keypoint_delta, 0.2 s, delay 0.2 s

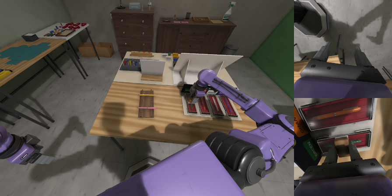R 325 556 426, 0 100 0, -9 0 -100, 37. L -437 470 71, 0 100 0, -89 0 46, 75. Base. Head -24 52. Camera 613, 0 78 62, 100 0 0

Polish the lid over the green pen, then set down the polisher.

R491490430500501489501500509 L500500500 B500500500
